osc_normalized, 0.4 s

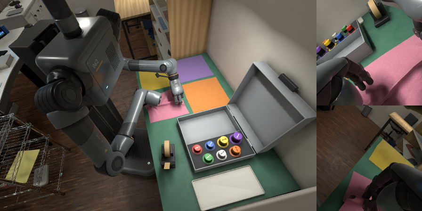R 219 99 798, 0 0 -100, -43 90 0, 0, tips 18 46 120, 25 60 125, 6 55 123, -14 43 56. L 360 171 791, 1 -1 -100, -49 87 -1, 58, tips 17 -9 123, 27 -84 125, 6 -84 125, -13 -40 67. Base. Camera 476 -449 1599, -22 55 -80, 97 19 -13

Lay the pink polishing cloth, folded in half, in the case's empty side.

[0.000, 0.000, 0.000, 0.000, 0.000, 0.000, 1.00, 0.000, 0.000, 0.000, 0.000, 0.000, 0.000, 0.000, 0.000, 0.000, 0.000, 0.000, 0.000, -0.002, -0.006, -0.007, 0.000, 0.000, 0.000, -0.08, -0.001, -0.022, 0.004, 0.000, 0.011, 0.000, 0.000, 0.010, -0.006, 0.000, 0.000, 0.000, 0.000, 0.000, 0.000]
